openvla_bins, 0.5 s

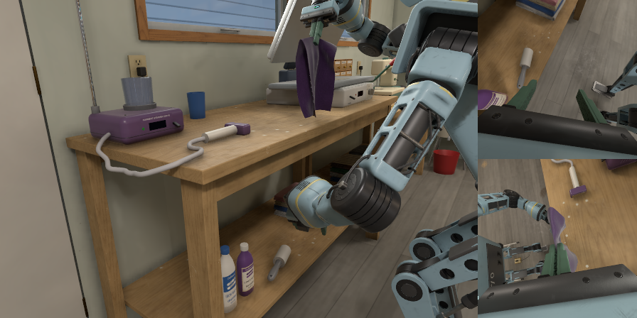R 240 -376 1029, -22 96 -18, -77 -6 63, 2. L 237 230 1069, 32 57 76, 89 11 -45, 78. Camera 1064, -4 -96 -28

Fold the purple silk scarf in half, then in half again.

174 139 96 121 131 120 7 128 128 128 128 128 128 181
